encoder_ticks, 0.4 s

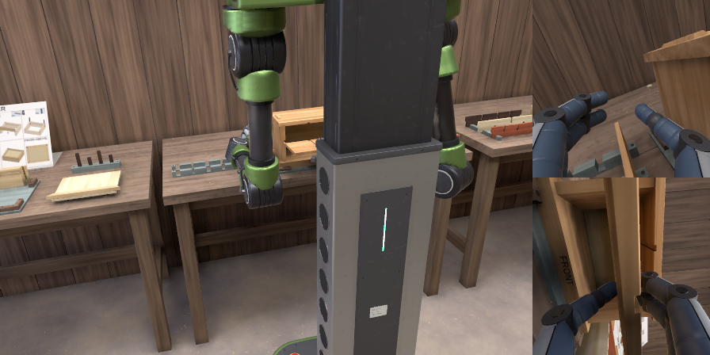R joints -31 -22 116 -33 -50 41, 514 -96 920, 100 1 6, -6 1 100, 5, tips 0 -11 142, 12 11 145, -12 11 145. L joints 3 -1 97 71 -54 -6, 661 130 955, 98 -20 7, -16 -90 -41, 31, tips 0 25 145, 12 -23 147, -12 -24 146. Torso joints 609. Base. Camera -927 416 1489, 89 -18 -41, -22 -97 -5
1694,1799,3372,1676,1476,2519,5,0,-11,142,12,11,145,-12,11,145,2080,2033,3147,2854,1434,1983,31,0,25,145,12,-23,147,-12,-24,146,609,0,0,2048

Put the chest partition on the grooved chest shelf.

1694,1800,3372,1676,1475,2519,0,0,12,131,12,-9,134,-12,-11,133,2057,1945,3183,2882,1529,2173,31,0,25,145,12,-23,147,-12,-23,146,609,0,0,2048
